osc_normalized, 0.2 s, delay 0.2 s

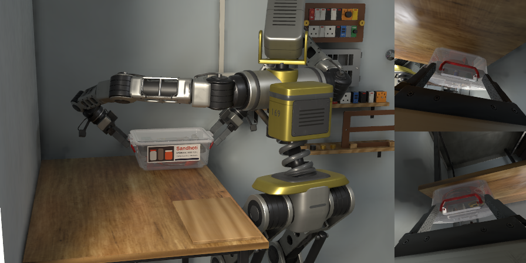R 367 73 91, 17 68 -71, -97 23 0, 110. L 447 394 97, -17 -69 -70, 97 -24 0, 110. Base. Camera -1464 1024 594, 88 -42 -23, -43 -90 1

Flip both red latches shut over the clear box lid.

[-0.001, 0.003, -0.001, 0.000, 0.000, 0.000, -0.83, -0.006, -0.023, -0.027, 0.000, 0.000, 0.000, -0.83, 0.000, 0.000, 0.000]
